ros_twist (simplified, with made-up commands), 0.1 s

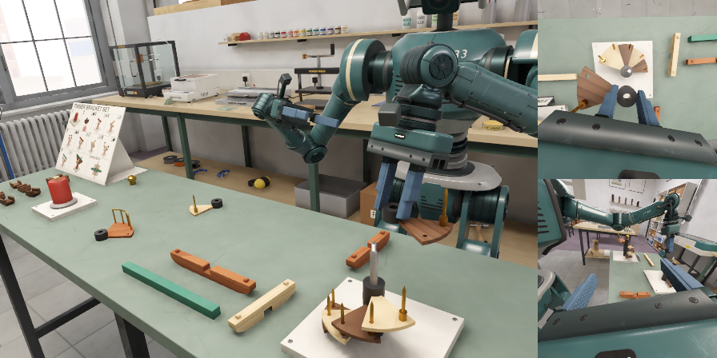R 324 -194 275, 17 98 -7, 92 -13 36, 110. L 618 124 229, 29 -10 -95, -28 -96 1, 32. Base. Camera 1152 349 498, -70 -62 -35, -63 77 -8

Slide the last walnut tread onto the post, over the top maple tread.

right_twist: {linear: {x: 0.000, y: 0.000, z: 0.000}, angular: {x: 0.00, y: 0.00, z: 0.00}}
right_gripper: {position: 0.110}
left_twist: {linear: {x: 0.065, y: -0.014, z: -0.015}, angular: {x: 0.00, y: 0.00, z: 0.00}}
left_gripper: {position: 0.021}
cmd_vel: {linear: {x: 0.000, y: 0.000}, angular: {z: 0.00}}
